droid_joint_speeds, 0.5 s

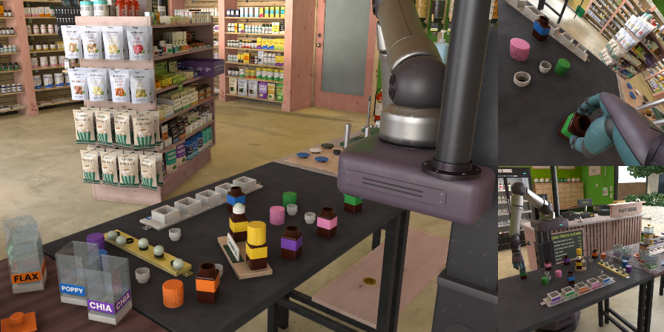R joints 54 63 -9 105 -69 -38 23, 357 -337 58, 0 0 -100, 99 -12 0, 36, tips 15 21 124, 24 72 125, 6 72 125, -10 40 63, -21 39 57. Torso joints 832. Base. Camera -285 916 582, 62 -73 -30, -76 -65 0

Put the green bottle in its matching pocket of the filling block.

[-0.28, -0.23, 0.15, -0.02, -0.04, 0.29, 0.32, 0.78, 0.000, 0.000, 0.000, 0.000, 0.000, 0.000, 0.000, 0.000, 0.000, 0.000, -0.001, -0.007, 0.000, 0.000, -0.007, 0.000, 0.000, 0.000, 0.000]
